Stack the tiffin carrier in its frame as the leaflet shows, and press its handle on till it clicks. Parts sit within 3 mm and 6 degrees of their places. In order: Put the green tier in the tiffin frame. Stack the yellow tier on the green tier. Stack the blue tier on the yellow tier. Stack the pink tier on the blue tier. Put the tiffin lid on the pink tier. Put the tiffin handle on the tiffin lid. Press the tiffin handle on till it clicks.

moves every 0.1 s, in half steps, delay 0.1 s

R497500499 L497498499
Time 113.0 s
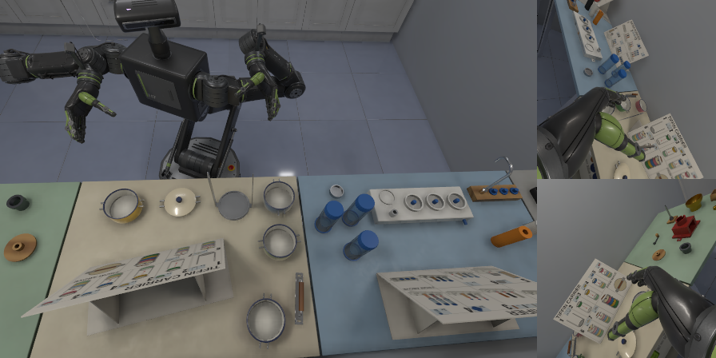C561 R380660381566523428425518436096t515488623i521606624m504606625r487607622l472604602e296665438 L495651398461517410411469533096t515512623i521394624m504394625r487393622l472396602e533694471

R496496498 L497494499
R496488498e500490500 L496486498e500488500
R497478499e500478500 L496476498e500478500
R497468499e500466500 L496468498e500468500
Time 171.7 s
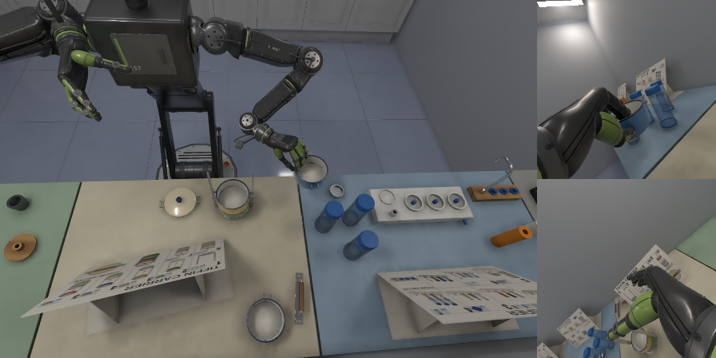C561 R417607364590522462458518411096t515488623i521606624m504606625r487607622l472604602e317613382 L531694371555567450436572526008t514471624i521448625m504449624r488451622l473430609e539652452

hold
hold
hold
hold
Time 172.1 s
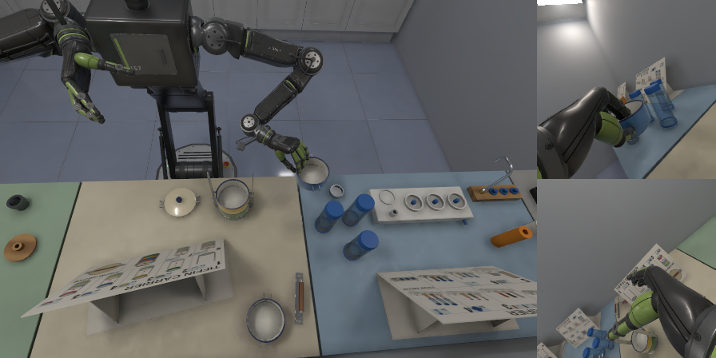C561 R420608362590523462458518411096t515488623i521606624m504606625r487607622l472604602e318613381 L533695370555567450435572526008t514471624i521448625m504449624r488451622l473430609e539653452

hold
L497494502
L498490504500506500500
L496480505500512500500
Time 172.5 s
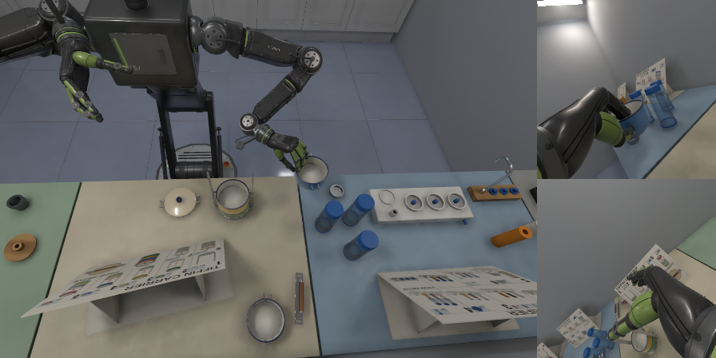C561 R419608363590523462458518411096t515488623i521606624m504606625r487607622l472604602e318613382 L533694371555567450436572527008t514471624i521448625m504449624r488451622l473430609e539652452

L491464511500522500500
L486448515500530500500
L483438517500536500500
L483436517500538500500
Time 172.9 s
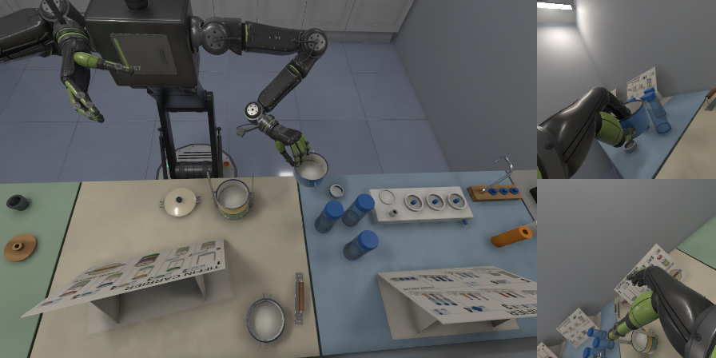C561 R419608363590523462458518411096t515488623i521606624m504606625r487607622l472604602e318613381 L531687372544568441441571538008t514471624i521448625m504449624r488451622l473430609e541640458

L483438517500538500500
L483438517501538502500
L483438514501538502500
L483438514500538500500
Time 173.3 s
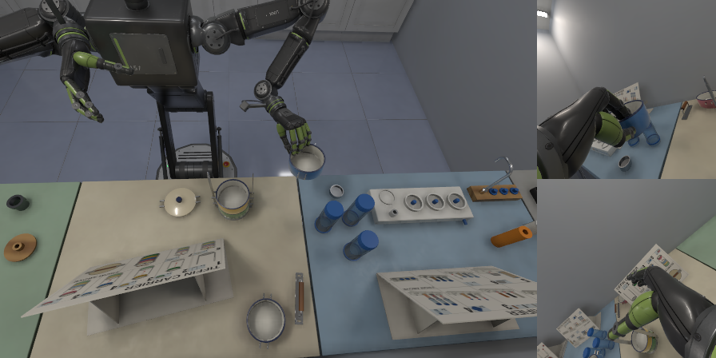C561 R419608363590523462458518411096t515488623i521606624m504606625r487607622l472604602e318613382 L527674375526568432453571553008t514471624i521448625m504449624r488451622l473430609e537614469

L483438517500538500500
L483438517501538502500
L483438514501538502500
L483440514500538500500
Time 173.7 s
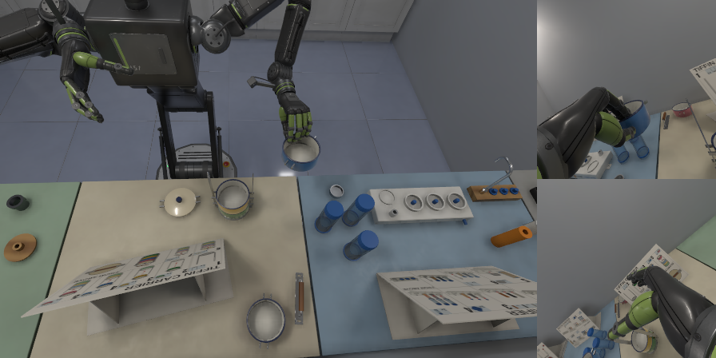C561 R419608363590523462458518411096t515488623i521606624m504606625r487607622l472604602e318613381 L522661377505569428470570565008t514471624i521448625m504449624r488451622l473430609e526596481

L483446514500534500500
L485452513501530502500
L487452509500528500500e487520541
L487452509500528500500e480478506
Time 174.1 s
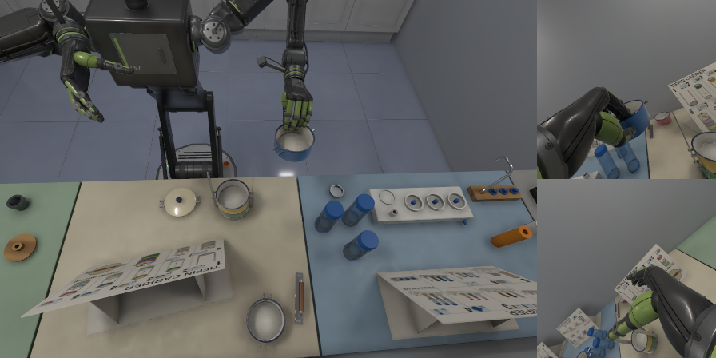C561 R419608363590523462458518411096t515488623i521606624m504606625r487607622l472604602e318613381 L519650380487570429486569571008t514471624i521448625m504449624r488451622l473430609e520598495

L481450508500530500500e474448484
L474448508500534500500e472438471
L470444509501538502500e477448470
L464446511503540501500e486472480
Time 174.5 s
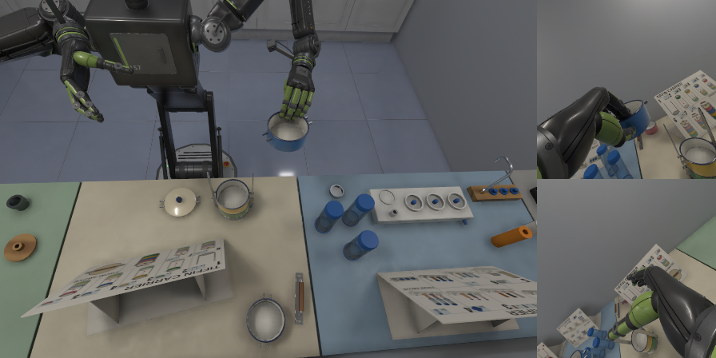C561 R419608363590523462458518411096t515488623i521606624m504606625r487607622l472604602e318613381 L515640381471570435503569572008t514471624i521448625m504449624r488451622l473430609e515590494

L461454510503540501500e502496489
R499498503 L460484506501538502500e526518485
L459516497501536502500t500494499e542526469
L453542481500530500500e549532459
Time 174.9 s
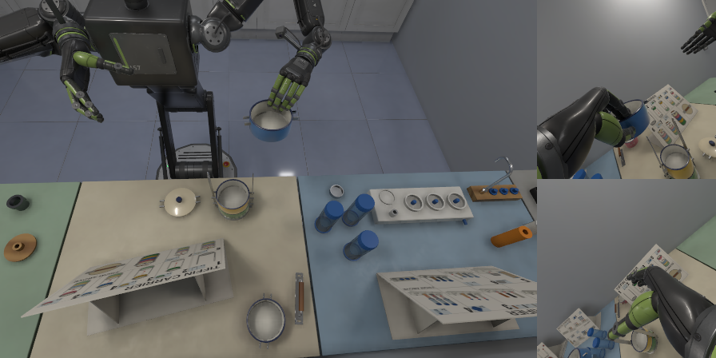C561 R419608363590523462458518411096t515488623i521606624m504606625r487607622l472604602e318613381 L506634383454571447523567570008t514471624i521448625m504449624r488451622l473430609e515587490

L447554466500520500500e550538453
L440560452
L435560445
L437556441
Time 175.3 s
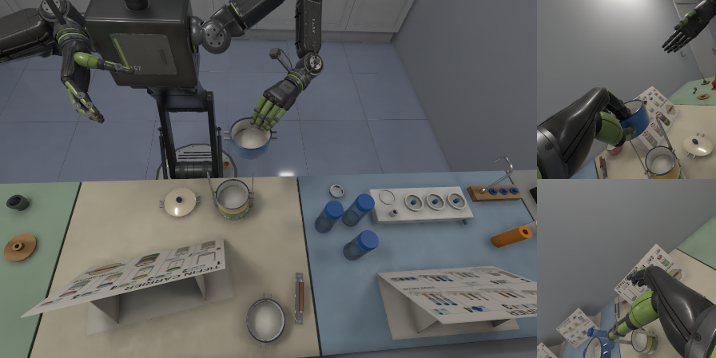C561 R419608362590523462458518411096t515488623i521606624m504606625r487607622l472604602e318613381 L494647375447571454531567567008t514471624i521447625m504449624r488451622l473430609e526595481

L442550441497500499500
L457534452
L471522469
L485508486
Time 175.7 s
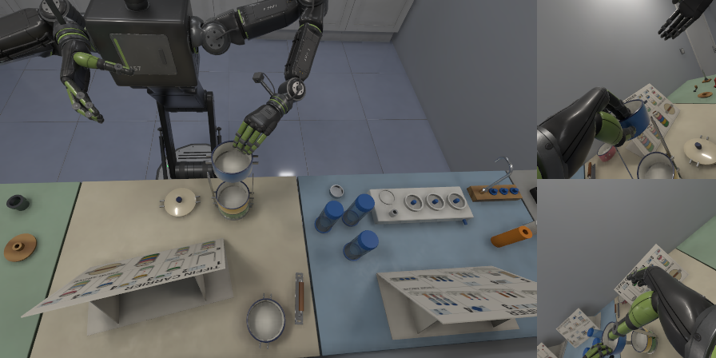C561 R419608362590523462458518411096t515488623i521606624m504606625r487607622l472604602e318613381 L484657364447571454532567567007t514471624i521447625m504449624r488451622l473430609e536611469

hold
hold
hold
hold
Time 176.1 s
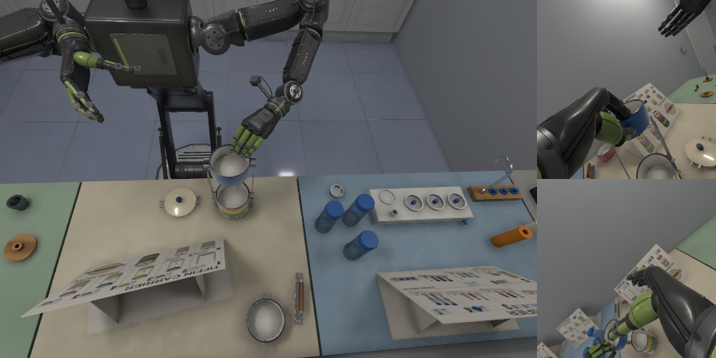C561 R419608363590523462458518411096t515488623i521606624m504606625r487607622l472604602e318613381 L483658363447571453532568567007t514471624i521447625m504449624r488451622l473430609e537614467

hold
L499498496504504499500
L497502492507508500500
L497520492506508498500
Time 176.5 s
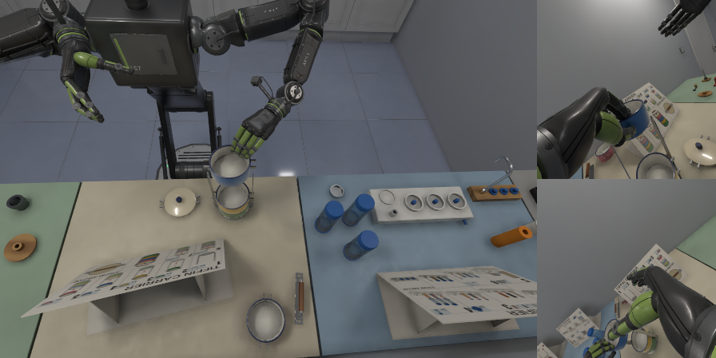C561 R419608363590523462458518411096t515488623i521606624m504606625r487607622l472604602e318613381 L483658362446572456533566568007t514471624i521447625m504449624r488451622l473430609e537613466

L497540495
L497546499
L499542503500500500500
L499528503
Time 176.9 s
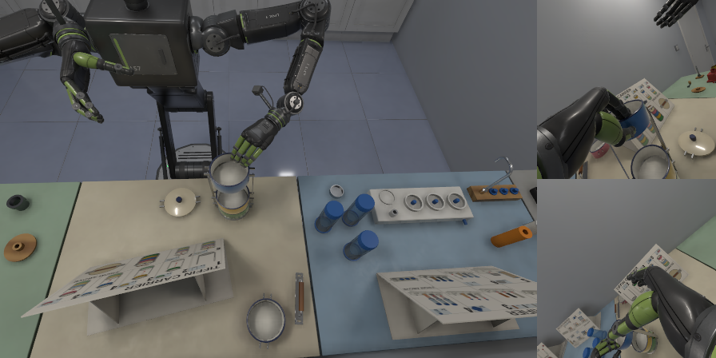C561 R419608362590523462458518411096t515488623i521606624m504606625r487607622l472604602e318613381 L483667361446573459535564568007t514471624i521447625m504449624r488451622l473430609e539617461

L497516502
hold
L497500502
hold
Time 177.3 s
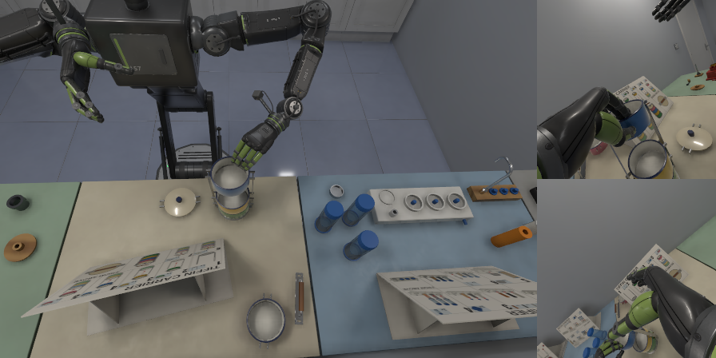C561 R419608362590523462458518411096t515488623i521606624m504606625r487607622l472604602e318613381 L483670361446573459535564568007t514471624i521447625m504449624r488451622l473430609e540621461

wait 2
L498498504
L498500504
L496504505500502500500
L498508504
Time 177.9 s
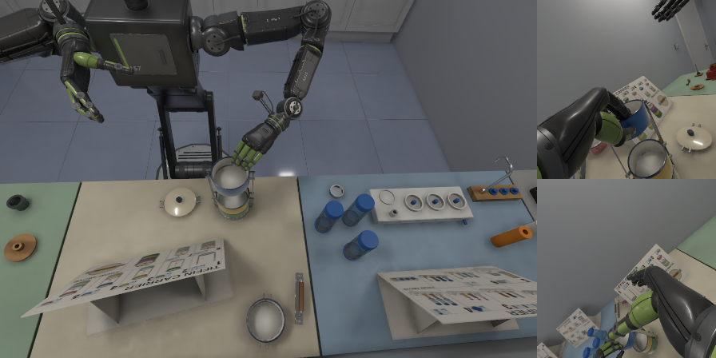C561 R419608362590523462458518411096t515488623i521606624m504606625r487607622l472604602e318613381 L483671361446573459535564568007t514471624i521447625m504449624r488451622l473430609e540621461

L499512503
L499512503
L497510502
L497506502
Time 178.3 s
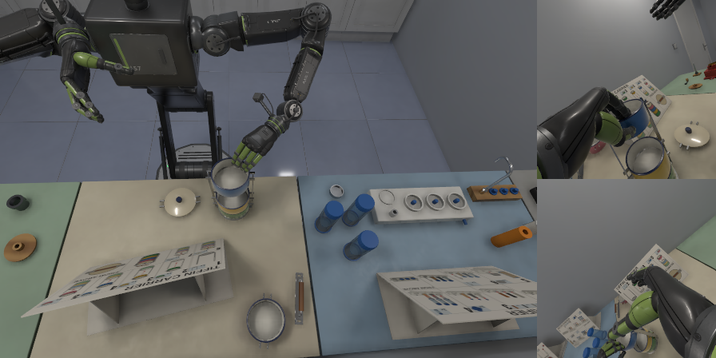C561 R419608362590523462458518411096t515488623i521606624m504606625r487607622l472604602e318613381 L483673361445573460536564568007t514470624i521447625m504449624r488451622l473430609e540623460

hold
L498498501
hold
hold
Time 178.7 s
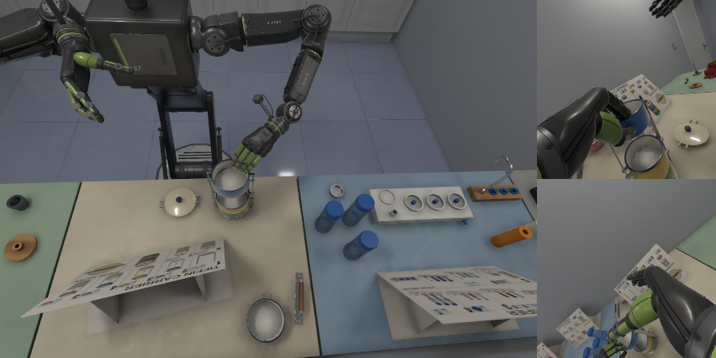C561 R419608362590523462458518411096t515488623i521606624m504606625r487607622l472604602e318613381 L483675361445573460536564568007t514470624i521447625m504449624r488451622l473430609e540624460

Lt500493498i500504499m500501500
hold
hold
L498506501
L498520501502500499500
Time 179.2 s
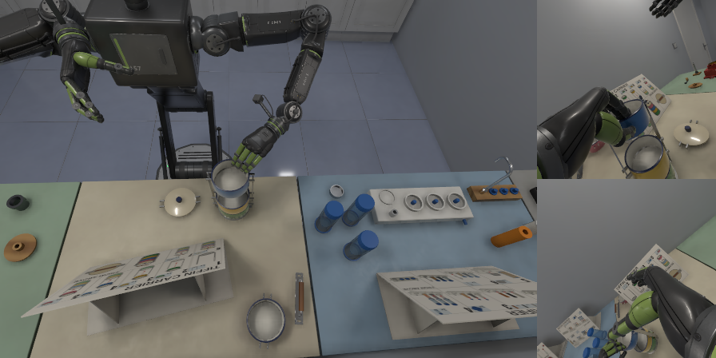C561 R419608362590523462458518411096t515488623i521606624m504606625r487607622l472604602e318613381 L483675361445573460536564568007t515470624i521447626m504450624r488451622l473430609e540624460

L498538501
L498550501501502502500
L498560501
L498558501500500500500
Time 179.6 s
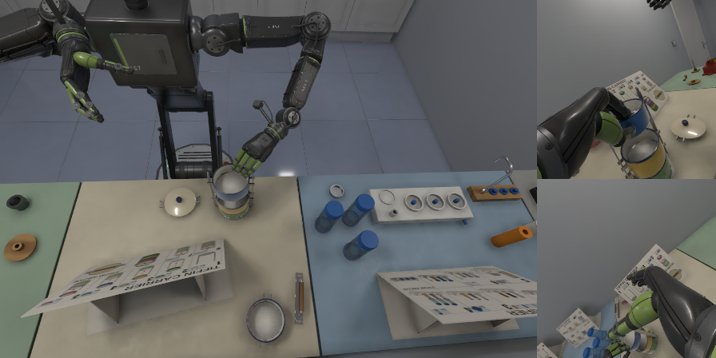C561 R419608363590523462458518411096t515488623i521606624m504606625r487607622l472604602e318613381 L483683361445574461536563569006t515470624i521448626m504450624r488451622l473430609e541630459

L498544501
L498530501
L498518501
L498510501
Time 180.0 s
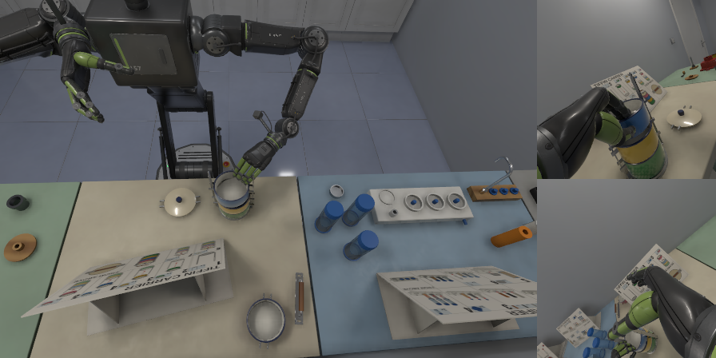C561 R419608363590523462458518411096t515488623i521606624m504606625r487607622l472604602e318613381 L483693361445574461536563569006t515470624i521448625m504450624r487451622l473429609e541640458

L498506501
L498504501
Lt500494499r500502499l499500500
hold
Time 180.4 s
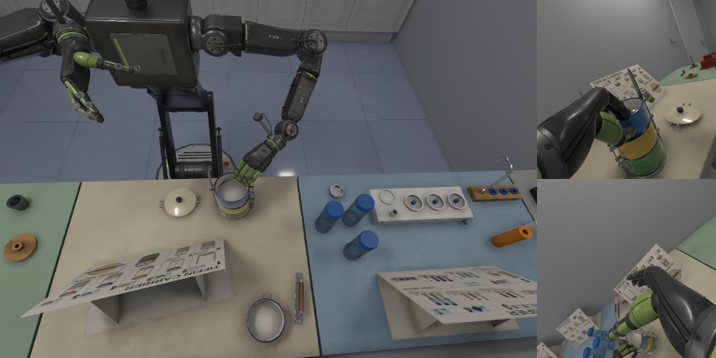C561 R419608363590523462458518411096t515488623i521606624m504606625r487607622l472604602e318613381 L483695361445574461536563569006t515470624i521448625m504450624r487451622l473429609e541641458

hold
L497500499
hold
hold
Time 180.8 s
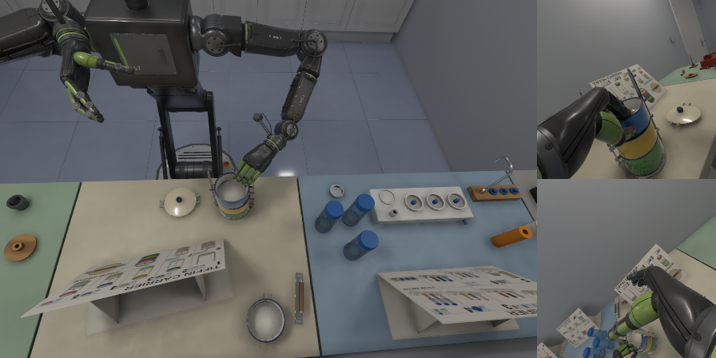C561 R419608363590523462458518411096t515488623i521606624m504606625r487607622l472604602e318613381 L483695361445574461536563568005t515469624i521448625m504450624r487451622l473430609e541642458

L498494501503500498500
L499488503507498495500
L499490503507498495500
L498494501505500497500
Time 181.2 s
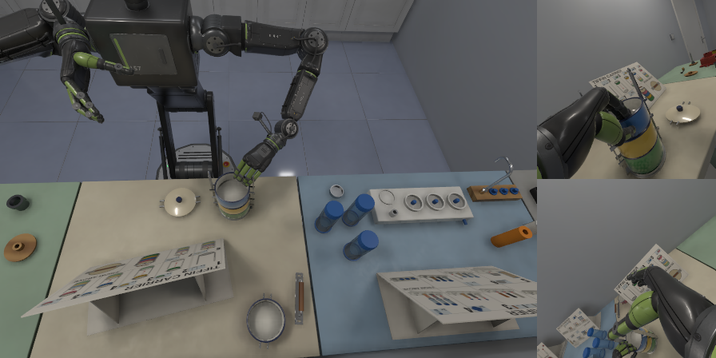C561 R419608362590523462458518411096t515488623i521606624m504606625r487607622l472604602e318613381 L483695361447576463537560571006t515470624i521448625m504450624r487451622l473430609e541640458

L498500501
L497504502
L498506504
hold
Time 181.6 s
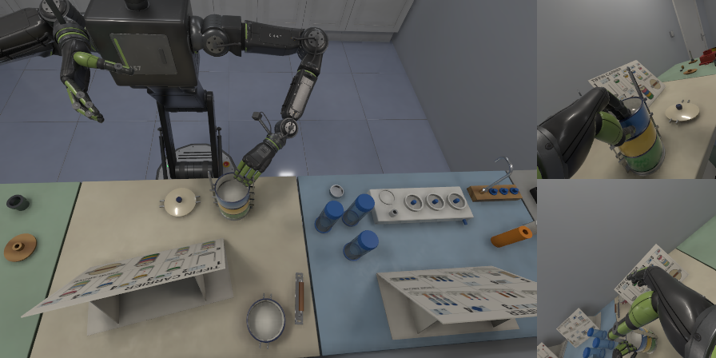C561 R419608363590523462458518411096t515488623i521606624m504606625r487607622l472604602e318613381 L483695361448577464538559572005t514469624i521448625m504450624r487450622l473429609e541640458

L497502502
hold
hold
hold
hold
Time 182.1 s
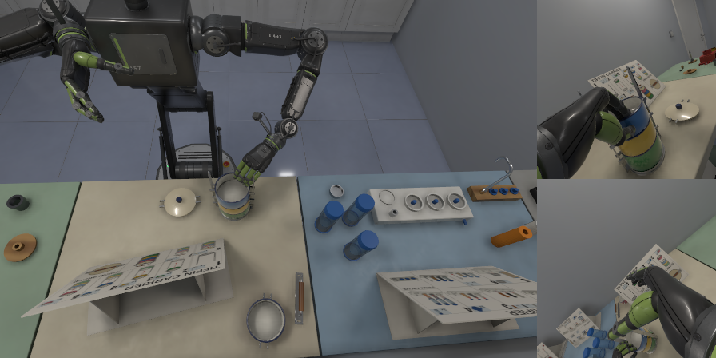C561 R419608363590523462458518411096t515488623i521606624m504606625r487607622l472604602e318613381 L483695361448577464538559571005t514469624i521448626m504450624r487450622l473429609e541640458

L497502502t500498500i500501500r500502499
Lt500499500i500501500r500501500
Lt500502500i500498500m500498500r500498500l500498500
Lt500504500i500495500m500495500r500495500l500495500
Lt500511500i500482500m500487500r499483501l500491500
Lt500512500i500482499m500486500r500485500l500491500
Lt501505500i500490499m500487501r500491500l500491499
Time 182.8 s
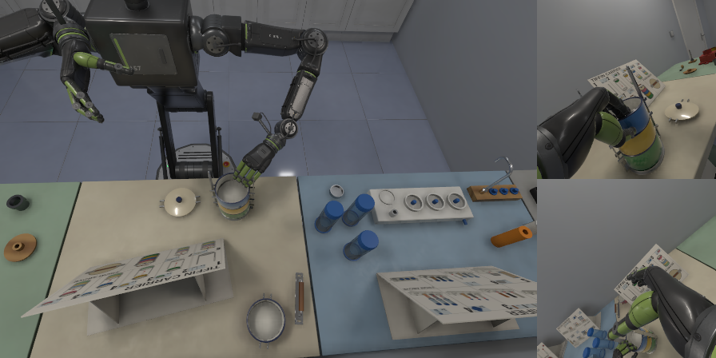C561 R419608362590523462458518411096t515488623i521606624m504606625r487607622l472604602e318613381 L483696361448577464538559572016t514474624i521441626m504444624r487444622l472424609e541641458

Lt501497500r501495499l501493499
L498490504r501496499
L498480504
L498468504r500498500l500502500
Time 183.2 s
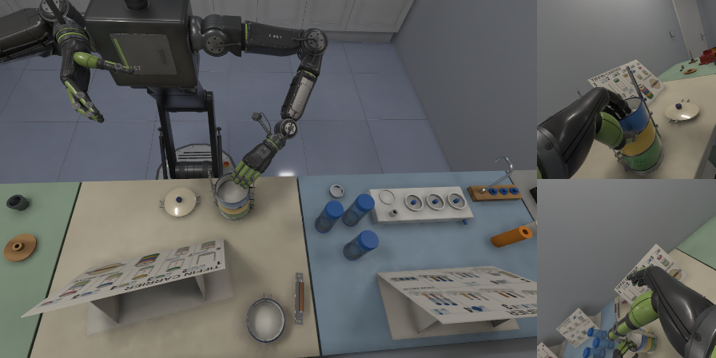C561 R419608362590523462458518411096t515488623i521606624m504606625r487607622l472604602e318613381 L483696361448577464537559572031t515477624i521431625m504431625r487432622l473414609e541640458

L498456501l499507501
L498454501l499510501
L498460504l500509500
L498474504l500506500
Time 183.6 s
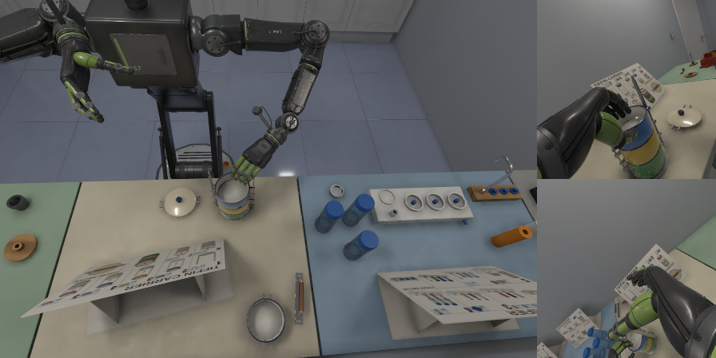C561 R419608362590523462458518411096t515488623i521606624m504606625r487607622l472604602e318613381 L483688361448577464538559572030t515476624i521431625m504431625r487430622l472420609e541634458

Ll500504500
Ll500503500
hold
hold
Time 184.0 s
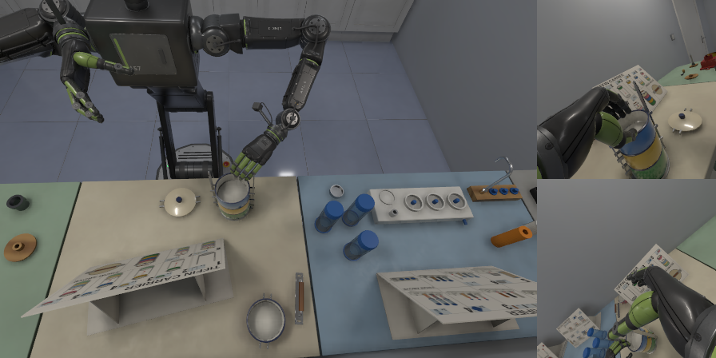C561 R419608362590523462458518411096t515488623i521606624m504606625r487607622l472604602e318613381 L483685361448577464538559572030t515476624i521431625m504431625r487430622l472428609e541631459

hold
L497484502t500505500i500495500m500495500r500495500l500495500
L497466502
L499440503
L499418503
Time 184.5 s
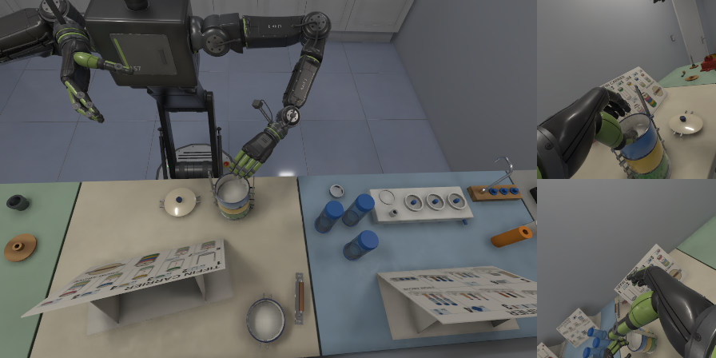C561 R419608362590523462458518411096t515488623i521606624m504606625r487607622l472604602e318613381 L483680361447577464538559572038t515480624i521426625m504427625r487426622l472424609e541628459

L498406504
L495402503
L495404503
L498410504
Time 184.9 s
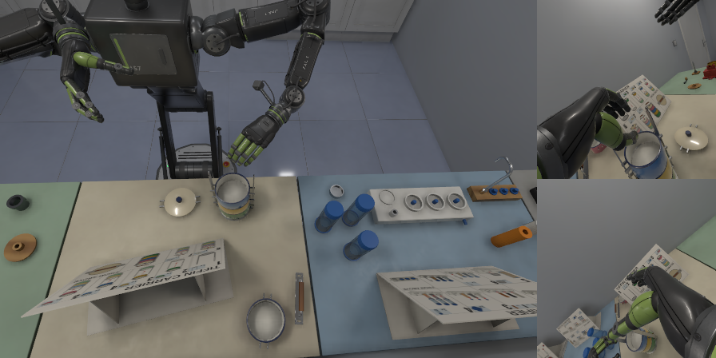C561 R419608363590523462458518411096t515488623i521606624m504606625r487607622l472604602e318613381 L483661361448577464538559572039t515481624i521426625m504426625r487426622l472423609e538613462

L499436503
L497464502
L498484501
hold
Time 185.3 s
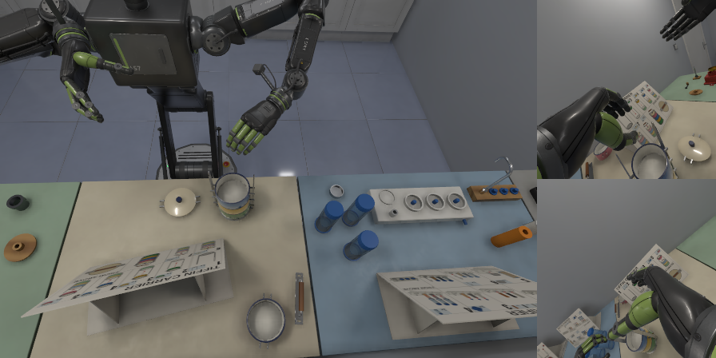C561 R419608363590523462458518411096t515488623i521606624m504606625r487607622l472604602e318613381 L483649362448577464538558572040t515481624i521426625m504426625r487425622l472423609e534603464

hold
hold
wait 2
B500501499
B502505493
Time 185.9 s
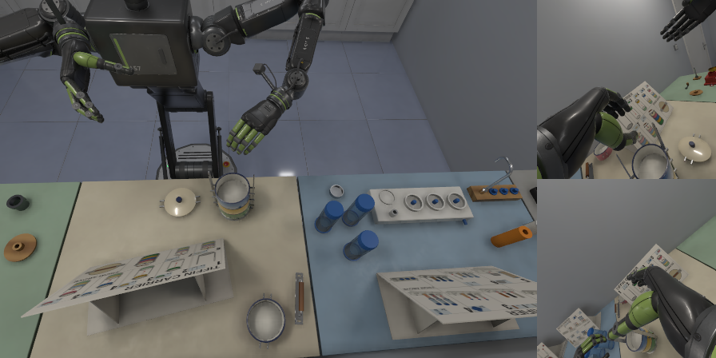C561 R419608363590523462458518411096t515488623i521606624m504606625r487607622l472604602e318613381 L483649361448577464538559572040t515481624i521426625m504426625r487425622l472423609e533603464

B505512481
B508521466
B512530453
B515537442
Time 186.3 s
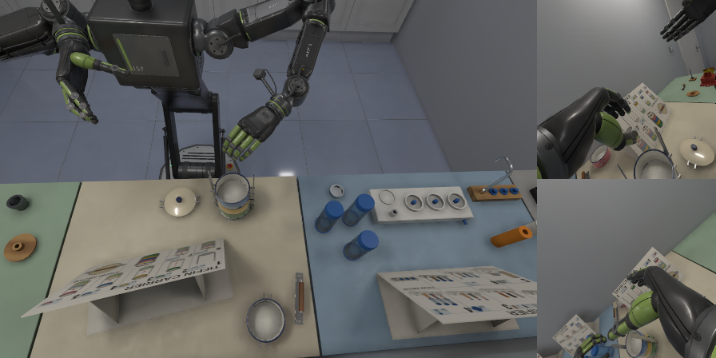C561 R417608360587522456451518414096t515488623i521606624m504606625r487607622l472604602e319613385 L481649355445577468543559569040t515481624i521426625m504426625r487425622l472423609e538603456

L506500498 B518543434
B519546428
B520547425
B521546425
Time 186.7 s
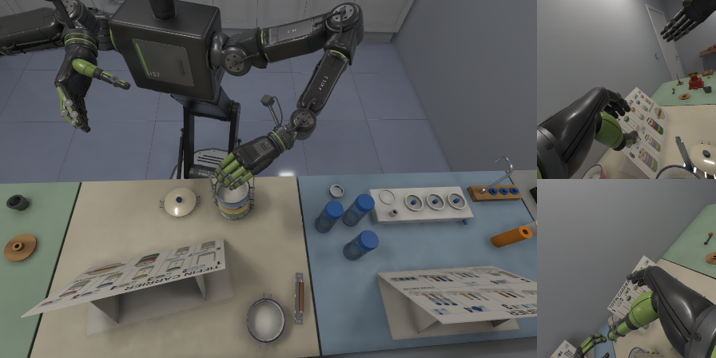C561 R417608352576523439435518426096t515488623i521606624m504606625r487607622l472604602e324613396 L478649334440577480556559559040t515481624i521426625m504426625r487425622l472423609e552603424

L494498502 B520544429
B518542433
B515537441
B512530453
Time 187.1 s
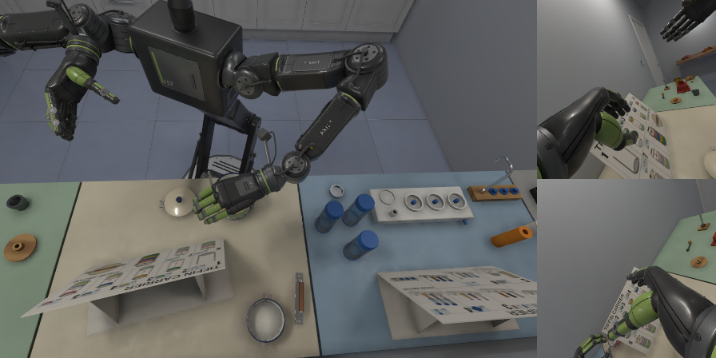C561 R412608345562523425421518441096t515488623i521606624m504606625r487607622l472604602e330613408 L468649314437577493567559546040t515481624i521426625m504426625r487425622l472423609e560603386

B509522465
B505513479
hold
hold
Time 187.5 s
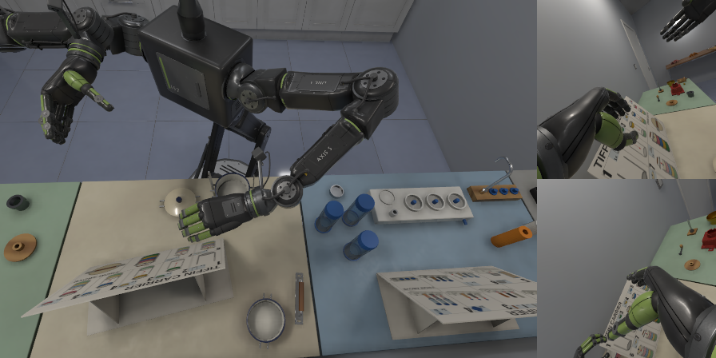C561 R410608342555523419416518448096t515488623i521606624m504606625r487607622l472604602e335613413 L463650306437577499571559540040t515481624i521426625m504426625r487425622l472423609e561602366

hold
hold
hold
hold
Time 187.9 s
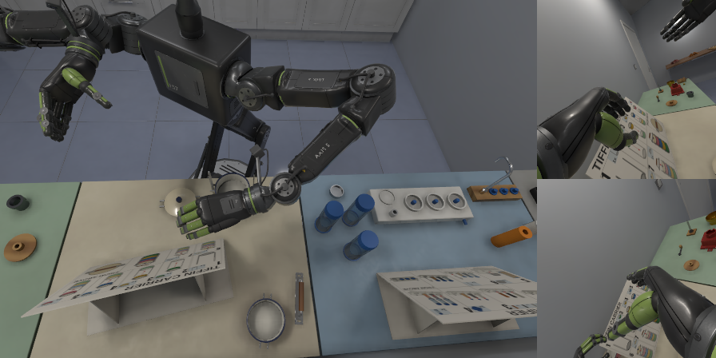C561 R409608343555523419416518448096t515488623i521606624m504606625r487607622l472604602e335613413 L463649307437577498571559540040t515481624i521426625m504426625r487425622l472423609e561603366

hold
hold
hold
hold
